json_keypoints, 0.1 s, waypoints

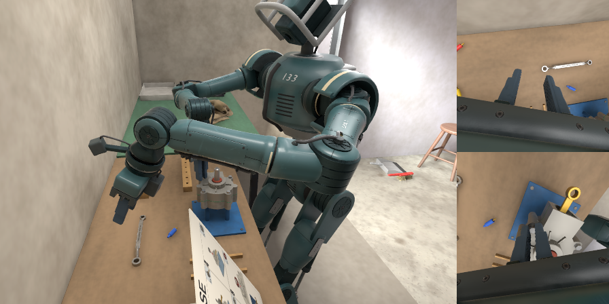R 387 41 139, -1 0 -100, -91 -41 1, 9. L 615 254 221, 35 -23 -91, -53 -85 1, 38. Base. Camera 606 782 598, -34 -83 -44, -93 37 2
{"right": {"points": [388.6, 40.4, 258.9, 400.5, 47.0, 138.8, 373.7, 34.9, 139.1]}, "left": {"points": [572.6, 280.7, 330.2, 599.2, 229.1, 221.3, 629.8, 277.9, 220.9]}, "base": [0.0, 0.0, 0.000]}

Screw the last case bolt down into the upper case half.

{"right": {"points": [390.2, 40.6, 258.1, 405.4, 44.6, 138.0, 372.4, 36.1, 138.3]}, "left": {"points": [573.9, 280.7, 330.0, 599.8, 229.3, 220.9, 630.4, 278.0, 220.4]}}
